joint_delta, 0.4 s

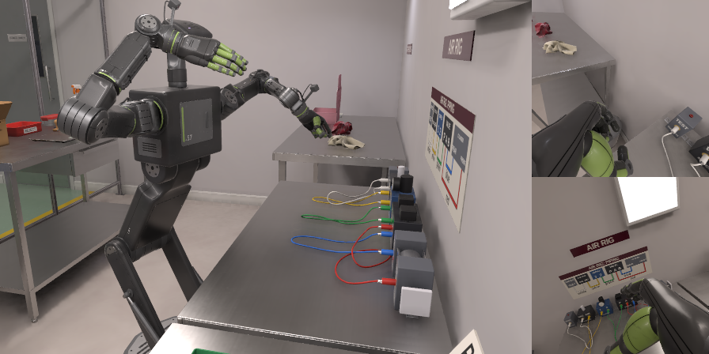R joints 101 63 -34 130 -84 82 -76, 334 -136 481, 21 80 -56, 98 -18 10, 96, tips 15 -12 123, 21 106 124, 4 106 125, -13 107 122, -28 104 102. L joints 35 105 -36 138 53 -78 155, 390 439 189, 64 -15 -75, -1 -98 19, 13, tips 17 -27 106, 17 -67 108, 7 -44 74, -10 -40 66, -21 -40 59. Torso joints 464. Base. Camera 1059 -1122 520, -50 82 -28, 85 52 0

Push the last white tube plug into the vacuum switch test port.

done
